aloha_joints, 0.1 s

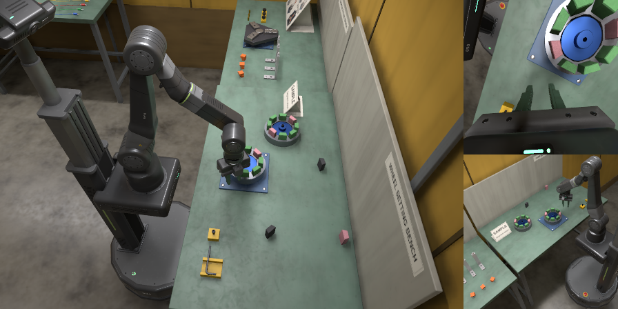R joints -6 23 108 0 49 -118, 426 -27 977, 0 0 -100, 83 55 0, 32. Torso joints 478. Base. Camera 508 -704 1949, -8 63 -77, 99 13 0
[-0.103, 0.399, 1.884, 0.005, 0.859, -2.056, 0.29, 0.478, 0.000, 0.000, 0.000]

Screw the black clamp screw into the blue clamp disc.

[0.068, 0.411, 1.914, -0.007, 0.820, -2.195, 0.29, 0.478, 0.000, 0.000, 0.000]
